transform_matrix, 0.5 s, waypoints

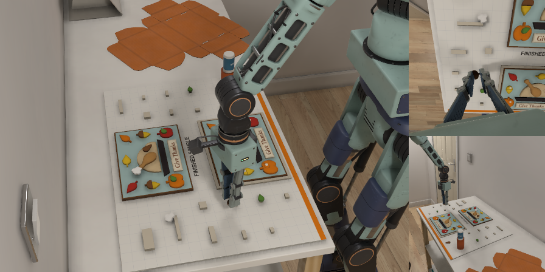R 485 216 70, 0 0 -100, 29 -96 0, 18. Base. Camera 711 1060 1018, -14 -74 -66, -98 20 -1
matrix: 0.958 0.287 0.002 0.485 0.287 -0.958 0.004 0.216 0.003 -0.003 -1.000 0.070; gripper: 0.018
base: 0.000 0.000 0.000

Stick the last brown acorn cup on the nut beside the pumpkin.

matrix: 0.271 0.962 0.000 0.436 0.962 -0.271 -0.001 0.124 -0.001 0.000 -1.000 0.075; gripper: 0.012
base: 0.000 0.000 0.001
